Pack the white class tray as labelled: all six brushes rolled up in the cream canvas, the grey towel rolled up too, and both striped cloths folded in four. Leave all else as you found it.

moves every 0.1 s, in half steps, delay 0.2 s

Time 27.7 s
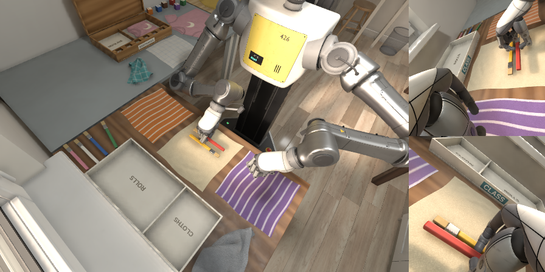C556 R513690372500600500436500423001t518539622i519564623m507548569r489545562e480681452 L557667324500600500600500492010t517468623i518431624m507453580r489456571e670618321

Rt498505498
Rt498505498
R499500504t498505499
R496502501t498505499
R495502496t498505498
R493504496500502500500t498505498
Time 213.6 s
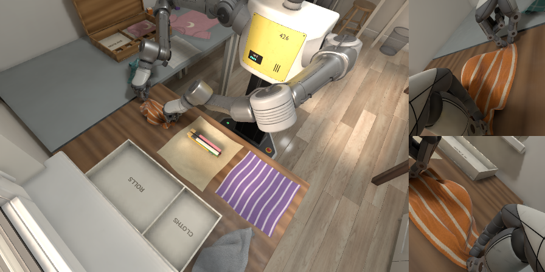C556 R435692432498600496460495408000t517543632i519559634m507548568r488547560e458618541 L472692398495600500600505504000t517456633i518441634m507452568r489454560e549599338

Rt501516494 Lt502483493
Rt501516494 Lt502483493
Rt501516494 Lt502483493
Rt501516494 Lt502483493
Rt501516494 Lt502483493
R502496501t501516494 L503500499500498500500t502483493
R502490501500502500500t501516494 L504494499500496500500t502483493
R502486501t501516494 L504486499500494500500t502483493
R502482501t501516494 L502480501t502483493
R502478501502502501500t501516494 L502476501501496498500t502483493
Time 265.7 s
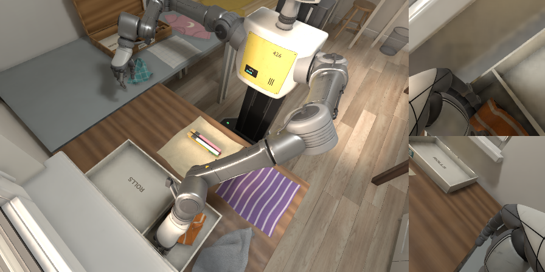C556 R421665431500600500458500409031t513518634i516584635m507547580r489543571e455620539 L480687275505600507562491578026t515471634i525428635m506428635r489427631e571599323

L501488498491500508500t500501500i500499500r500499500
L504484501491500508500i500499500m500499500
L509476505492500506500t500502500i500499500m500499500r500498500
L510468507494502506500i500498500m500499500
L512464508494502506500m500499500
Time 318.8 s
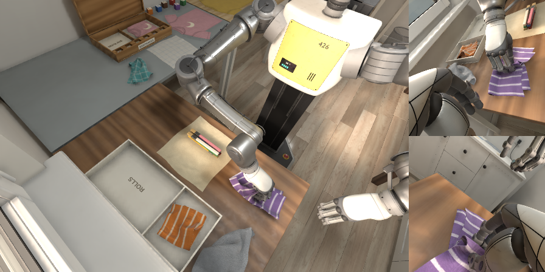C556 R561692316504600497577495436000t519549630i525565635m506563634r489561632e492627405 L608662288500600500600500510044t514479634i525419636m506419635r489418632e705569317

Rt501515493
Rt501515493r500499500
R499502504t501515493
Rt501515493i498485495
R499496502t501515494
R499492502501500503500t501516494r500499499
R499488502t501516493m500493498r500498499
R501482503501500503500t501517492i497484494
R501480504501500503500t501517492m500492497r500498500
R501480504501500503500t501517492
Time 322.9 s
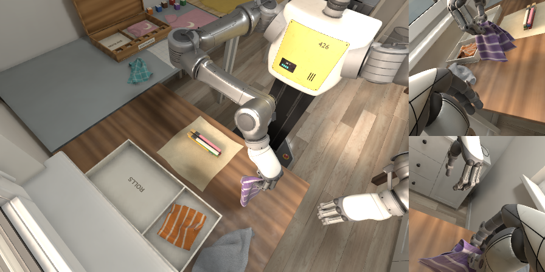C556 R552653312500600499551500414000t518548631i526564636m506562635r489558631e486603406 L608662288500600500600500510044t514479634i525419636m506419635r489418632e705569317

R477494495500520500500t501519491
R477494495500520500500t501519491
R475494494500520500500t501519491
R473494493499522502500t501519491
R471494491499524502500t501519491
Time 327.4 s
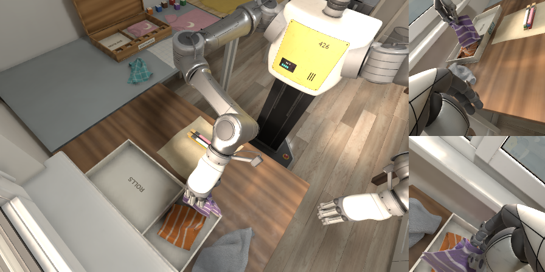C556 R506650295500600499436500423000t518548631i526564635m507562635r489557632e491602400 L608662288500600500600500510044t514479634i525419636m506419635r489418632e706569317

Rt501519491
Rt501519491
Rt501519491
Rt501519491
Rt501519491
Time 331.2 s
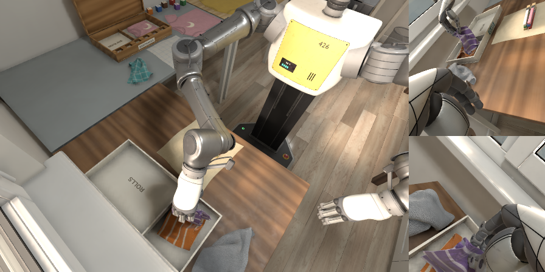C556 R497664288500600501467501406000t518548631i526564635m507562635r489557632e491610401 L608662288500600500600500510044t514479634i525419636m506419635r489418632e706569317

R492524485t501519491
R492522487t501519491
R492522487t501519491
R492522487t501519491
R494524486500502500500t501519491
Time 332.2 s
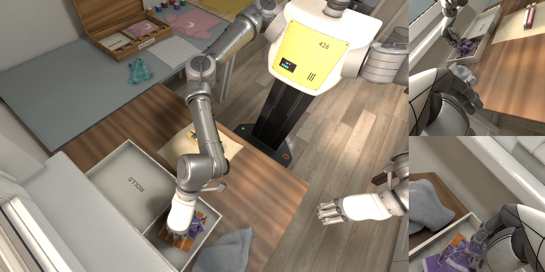C556 R492678278501600502465503406000t518548631i526564635m507562635r489557632e504617390 L608662288500600500600500510044t514479634i525419636m506419635r489418632e706569317

R490520484503504499500t501519491
R494516487503504499500t501519491
R499508496t501519491
Rt501519491
Rt501519491
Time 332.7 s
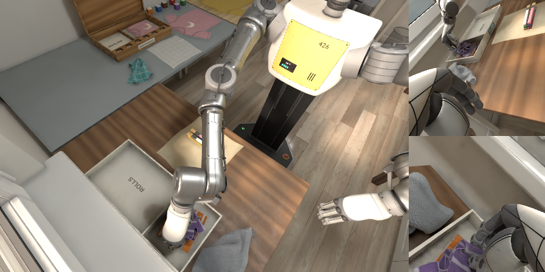C556 R490683274503600505463505407000t518548631i526564635m507562635r489557632e521618380 L608662288500600500600500510044t514479634i525419636m506419635r489418632e706569317

R499496508499500502500t501519491
R501496509t501519491
Rt501519491
Rt501519491
Rt501519491
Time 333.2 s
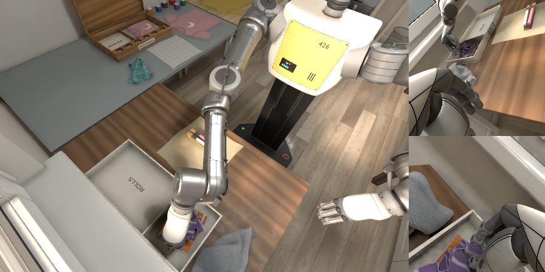C556 R490683273502600505463505407000t518548631i526564635m507562635r489557632e521618380 L608662288500600500600500510044t514479634i525419636m506419635r489418632e706569317

Rt501519491
R505496510t501519491
R508476515t501519491e465514522
R506450519496502501500t501519491e442516538
R503440522493504502500t501519491
R507444523493504502500t501519491
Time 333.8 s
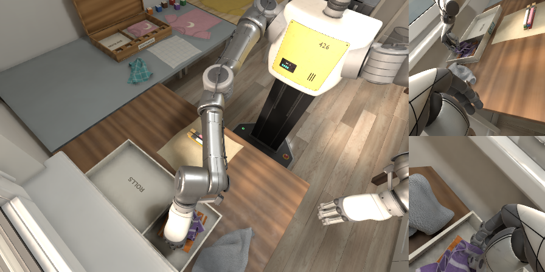C556 R491678275501600503463504407000t518548631i526564635m507562635r489557632e512620385 L608662288500600500600500510044t514479634i525419636m506419635r489418632e706570317

R512446523t501519491
R512448523498502499500t501519491
R513448525500504500500t501519491
R512446529500506500500t501519491
R515446532501506498500t501519491
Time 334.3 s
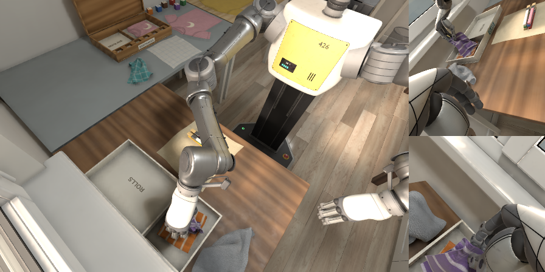C556 R494664280500600500459499409000t518548631i526564635m507562635r489557632e500618394 L608662288500600500600500510044t514479634i525419636m506419635r489418632e706570317

R517450533501506498500t501519491
R517458533500506500500t501519491
R519470533502506501500t501519491
R519482533503506499500t501519491
R519488533t501519491
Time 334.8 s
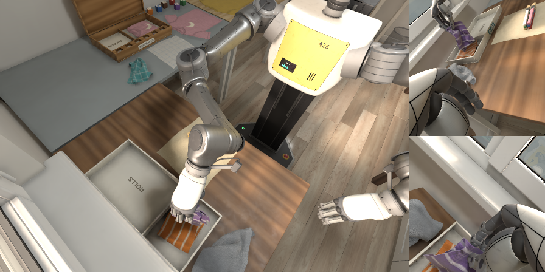C556 R498652288499600499454499411000t518548631i526564635m507562635r489557632e494615399 L608662288500600500600500510044t514479634i525419636m506419635r489418632e706570317

R521492532501502498500t501519491
R521494532500504500500t501519491
R521496534t501519491
R520496530t501519491
R513496519t501519491
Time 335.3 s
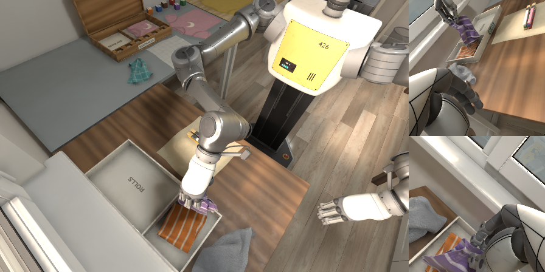C556 R503651296500600499451499413000t518548631i526564635m507562635r489557632e490617404 L608662288500600500600500510044t514479634i525419636m506419635r489418632e706570317

Rt501519491
Rt501519491
Rt501519491
Rt501519491
Rt501519491
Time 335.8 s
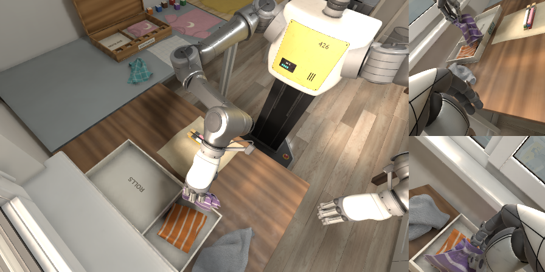C556 R505650298500600500451499413000t518548631i526564635m507562635r489557632e489617405 L608662288500600500600500510044t514479634i525419636m506419635r489418632e706570317

Rt501519491
Rt501519491
Rt501519491
Rt501519491
Rt501519491
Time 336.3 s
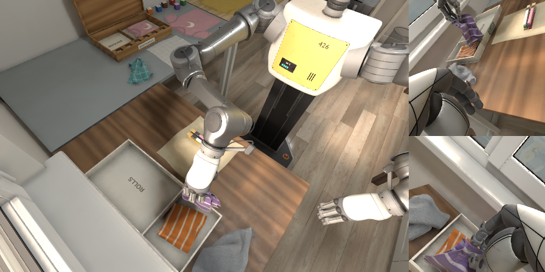C556 R505650298500600500451500413000t518548631i526564635m507562635r489557632e489617405 L608662288500600500600500510044t514479634i525419636m506419635r489418632e706570317

Rt501519491
Rt501519491
Rt501519491
Rt501519491
R499504504t501519491
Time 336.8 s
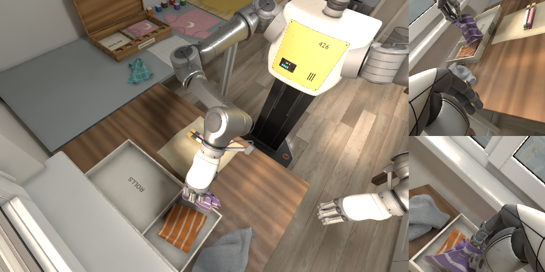C556 R505650298500600500451500413000t518548631i526564635m507562635r489557632e489617405 L608662288500600500600500510044t514479634i525419636m506419635r489418632e706570317

R499518504t501519491
R499530502t501519491
R498534499t501519491
R498532499t501519491
R497526501t501519491
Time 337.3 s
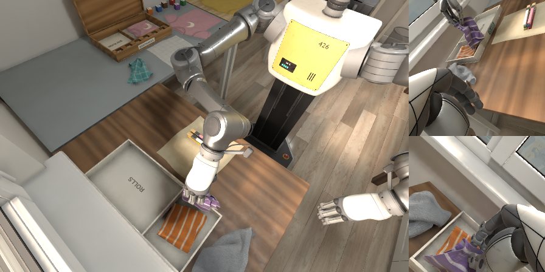C556 R505656298500600500451500413000t518548631i526564635m507562635r489557632e490621405 L608662288500600500600500510044t514479634i525419636m506419635r489418632e706570317

R498522499t501519491
R496516494t501519491
R490512491t501519491
R488510486497502501500t501519491
R485508481t501519491
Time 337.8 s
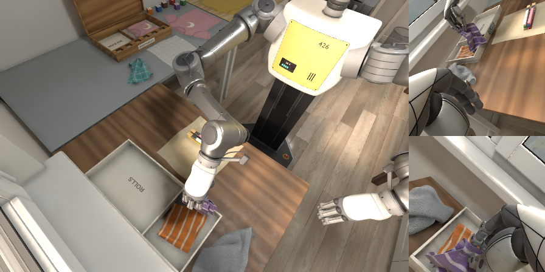C556 R503662296500600500451500413000t518548631i526564635m507562635r489557632e491624405 L608662288500600500600500510044t514479634i525419636m506419635r489418632e706570317

R483506475497500501500t501519491
R481506473t501519491
R483508475496500501500t501519491
R484510478495500503500t501519491
R483512480495500503500t501519491
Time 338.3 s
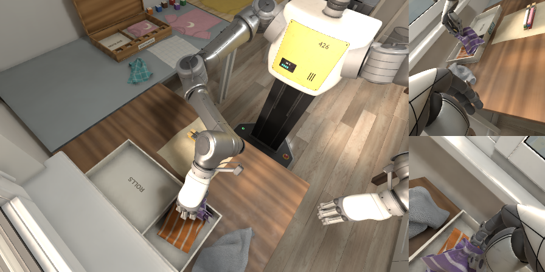C556 R499665289499600498451498413000t518548631i526564635m507562635r489557632e495624400 L608662288500600500600500510044t514479634i525419636m506419635r489418632e706570317

R483514480495500503500t501519491
R484516478495500503500t501519491
R484518478495500503500t501519491
R485518481495500503500t501519491
R485518481494500504500t501519491
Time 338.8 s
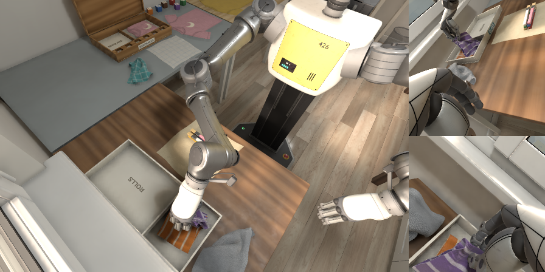C556 R494670282497600495451494413000t518548631i526564635m507562635r489557632e500625397 L608662288500600500600500510044t514479634i525419636m506419635r489418632e706570317

R485518481494502504500t501519491
R487516481495502503500t501519491
R485514482495500503500t501519491
R485514482495500503500t501519491
R485516482495500503500t501519491
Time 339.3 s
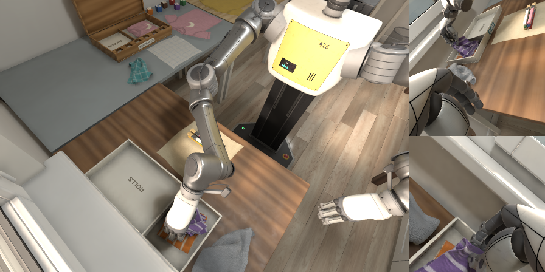C556 R490675276495599491451489414000t518548631i526564635m507562635r489557632e505627392 L608662288500600500600500510044t514479634i525419636m506419635r489418632e706570317

R487516483493500502500t501519491
R487514483493500502500t501519491
R486514485494500504500t501519491
R488514486t501519491
R489512488495500503500t501519491
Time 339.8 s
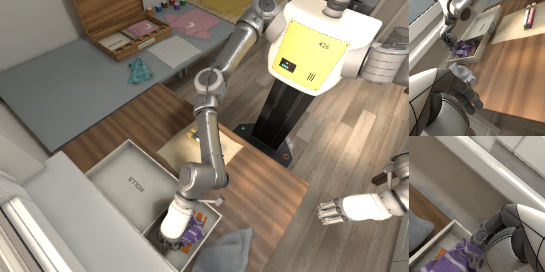C556 R486680270493599486451485414000t518548631i526564635m507562635r489557632e513628387 L608662288500600500600500510044t514479634i525419636m506419635r489418632e706570317

R496504494t501519491
Rt501519491
Rt501519491
Rt501519491
Rt501519491
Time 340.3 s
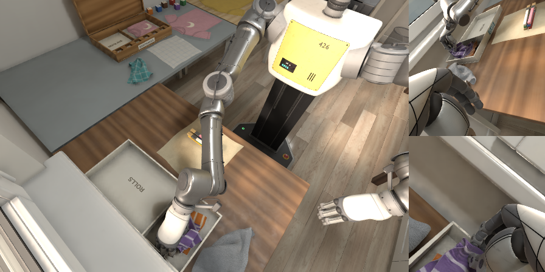C556 R484682267492598484451482414000t518549631i526564635m507562635r489557632e518627384 L608662288500600500600500510044t514479634i525419636m506419635r489418632e706570317

Rt501519491
R501496509t501519491
R503496509t501519491
Rt501519491
Rt501519491
Rt501519491
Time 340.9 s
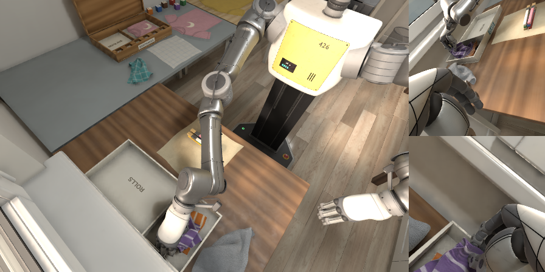C556 R485682268491598484451482414000t518549631i526564635m507562635r489557632e517628385 L608662288500600500600500510044t514479634i525419636m506419635r489418632e706570317

Rt501519491
Rt501519491
Rt501519491
R500500506t501514494i497486495m500494497r500502500
R502506507497500501500t499500499i498496498m500501499r500508500
R502506507t497485503i498506500m500509500r500510500
R500502506t497481503i499509500m500510500r500513500
Rt497482503i500510501m500509501
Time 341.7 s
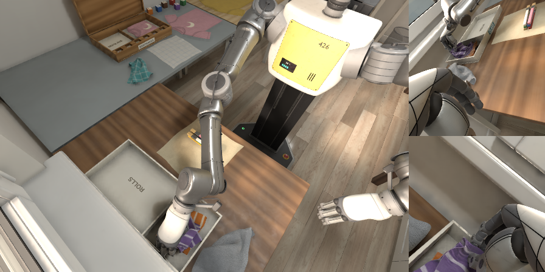C556 R485683268491598484451481415000t518547631i525564635m507563635r489562631e517629385 L608662288500600500600500510044t514479634i525419636m506419635r489418632e706570317

Rt499491500i500504500m500504500
Rt500497500r500502500
hold
R501498504497500501500
R496496501492500504500t500501500
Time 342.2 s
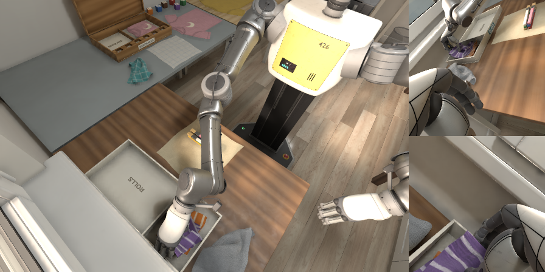C556 R485683268491598483452481415029t515528634i525573635m507573635r489573631e517629385 L608662288500600500600500510044t514479634i525419636m506419635r489418632e706570317

R492494498489500507500
R494492498489500507500
R496490499489500507500
R497488501490500505500
R499486504490500505500e489504509
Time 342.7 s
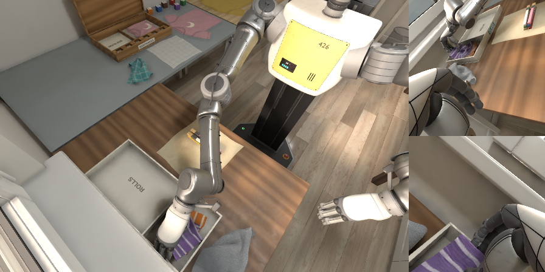C556 R483682266486596477453473416028t515529634i525573635m507573635r489573631e516631387 L608662288500600500600500510044t514479634i525419636m506419635r489418632e706570317

R500480506491500503500
R499472508491500503500
R499464510493500502500
R497458516497500501500t500499500i500501500m500501500r500501500
R496456524503500499500
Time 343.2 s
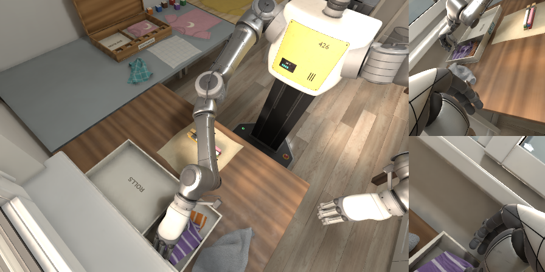C556 R482677266482593469454464419028t515529634i525573635m507573635r489573631e509632391 L608662288500600500600500510044t514479634i525419636m506419635r489418632e706570317

R493450535508500494500t500497500i500503500m500505501r500503500
R488442551515500492500t499497500i500503500m500507501r500505500
R485442565518500489500t500498500i500502500m499508501r500503500e445454533
R489456572521498488500t499497500i500503500m500505500r500503500e446454537
R488464576521498488500t500498500i500502500m500501500r500501500
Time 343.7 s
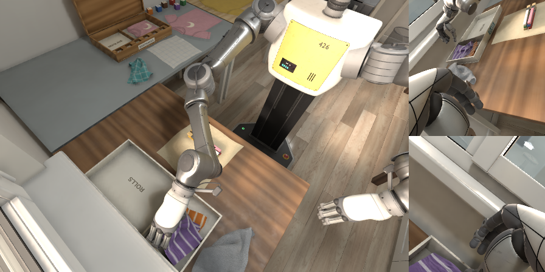C556 R481665275485596475452471417034t514526634i525576635m507576635r489577631e496625400 L608662288500600500600500510044t514479634i525419636m506419635r489418632e706570317

R486470575518500489500t499496500i500504500m500502500r500503500
R484474575515500492500t500498500i500502500m500501500r500502500
R483478579513500492500t499497500i500503500m500503500r500503500
R482480582513500492500i500501500m500501500
R479482586513500494500t500497500i500503500m500503500r500503500
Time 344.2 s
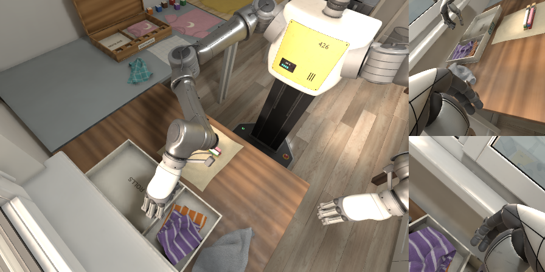C556 R477657295494599489451487414041t514522634i525580635m506580635r489580632e483619413 L608662288500600500600500510044t514479634i525419636m506419635r489418632e706570317

R477486589511500493500i500501500m500501500r500502500
R474490593511500493500t500498500i500502500m500502500r500502500e465486571
R477494585510500495500t500498500e470482562
R488496551
Ri500501500
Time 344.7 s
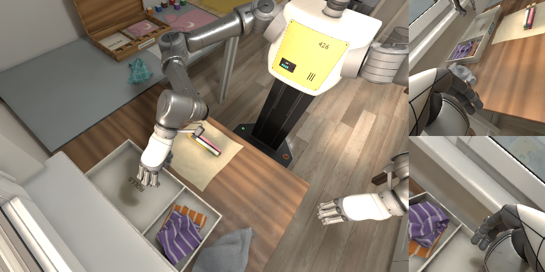C556 R471654318499600498450498413047t513519634i525583635m507583636r489583631e473615432 L608662288500600500600500510044t514479634i525419636m506419635r489418632e706570317

hold
hold
hold
hold
R499498504
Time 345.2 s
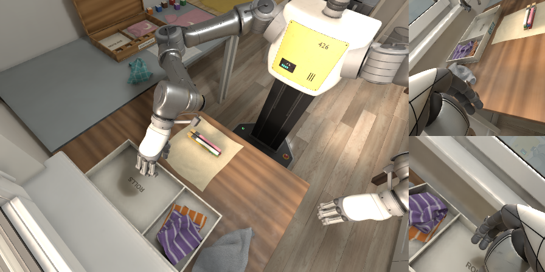C556 R470654322500600500450500413049t513518634i525584635m507583636r489584631e472615433 L608662288500600500600500510044t514479634i525419636m506419635r489418632e706570317

R497498501
hold
hold
hold
R519506473496488501500t500503500i500498500m500497500r500497500
R538512441492476504500t501506500i500494500m500495500r500495500
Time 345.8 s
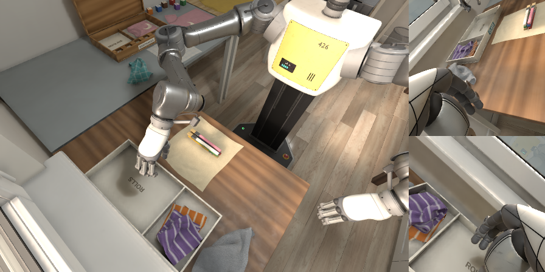C556 R470654322500600500450500413049t513518634i525584635m507583636r489584631e473615433 L608662288500600500600500510044t514479634i525419636m506419635r489418632e706570317

R544516430492474504500t501505500i500491500m500495500r500495500
R541518431491476503500t501505500i500495500m500494500r500494500
R539520437491476503500t501507500i500495500m500495500r500495500
R536520440491476503500t502509500i500495500m500494500r500494500
R535522444491478503500t501509500i500495500m500495500r500495500
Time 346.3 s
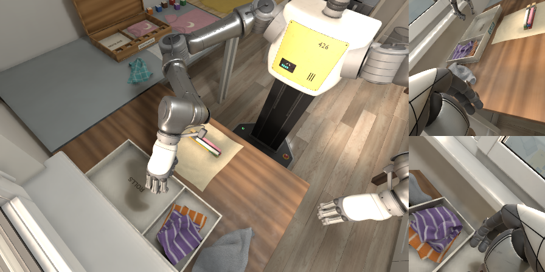C556 R480658305498600494469494405035t514524634i525576635m507576636r489577632e479619420 L608662288500600500600500510044t514479634i525419636m506419635r489418632e706570317

R534524448491480501500t501504500i500495500m500495500r500495500
R531526449494480500500t501503500i500495500m500494500r500495500e533508456
R528526452494480500500t500500499i500499500m500499500r500496500e533504456
R527528454493480502500t501508498i499496499m500498499r500497500e536510459
R527532454493480502500t500500501i500498500m500498500e541510450
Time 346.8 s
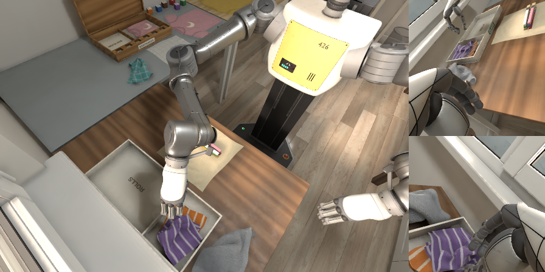C556 R489665290499599488489488401018t516534634i525568635m506567636r489568632e487622409 L608662288500600500600500510044t514479634i525419636m506419635r489418632e706570317

R526536454494482500500t499500500i500499500m500499500
R524538459494484500500t500509497i500494498m500496499
R518536470496486501500t500500501i501500500m500499500
R512534481498490499500t500498501i500501501
R507534492498496499500
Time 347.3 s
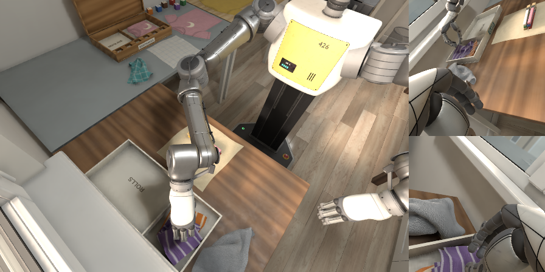C556 R496675277501599483506483402007t517540632i525563634m506565635r489566632e498624398 L608662288500600500600500510044t514479634i525419636m506419635r489418632e706570317

R502534501m500501500
R498530506t500499500
R498522508
R492510512
R488502517
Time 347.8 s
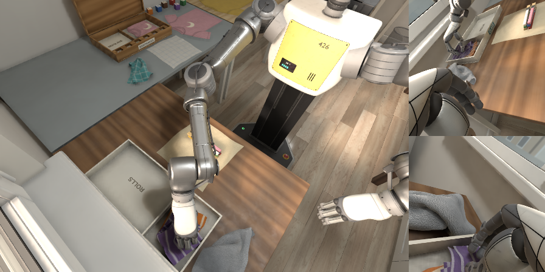C556 R497684275502598483509482402014t516536634i525566636m507566635r489566632e502628395 L608662288500600500600500510044t514479634i525419636m506419635r489418632e706570317

R484498522
R481498527
R479498531
R479498531
R481498527
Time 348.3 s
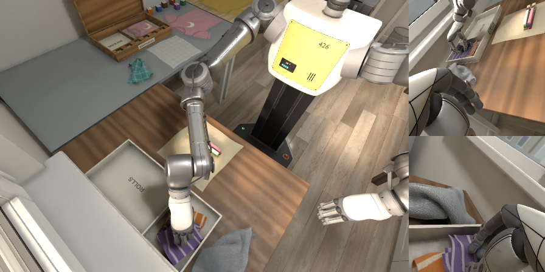C556 R493685279501598482509482402014t516536634i525566636m506566635r489566632e497630401 L608662288500600500600500510044t514479634i525419636m506419635r489418632e706570317

R484498524
R482498524
R484496524e485494514
R484496524
R484496522
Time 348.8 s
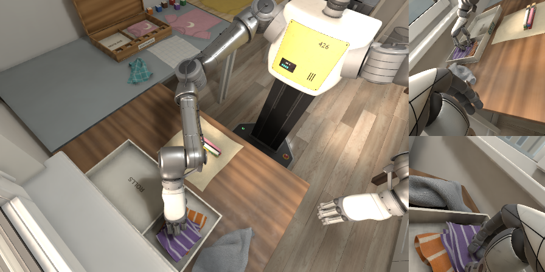C556 R488685285502598482509482402014t516536634i525566636m507566635r489566632e492630407 L608662288500600500600500510044t514479634i525419636m506419635r489418632e706570317

R489496515
R498498508
hold
hold
R494494511
R490488518
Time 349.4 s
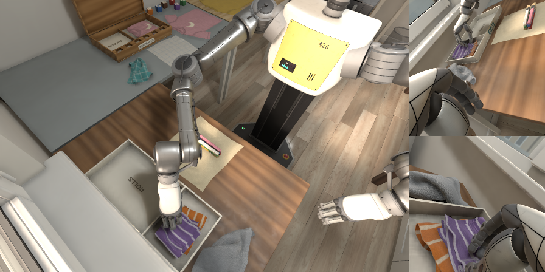C556 R485685289502598482509482402014t516536634i525566636m507566635r489566632e489630410 L608662288500600500600500510044t514479634i525419636m506419635r489418632e706570317

R490478518500502500500
R496466513502504501500
R498456512502506501500
R498450512502508501500
R498454514503510499500
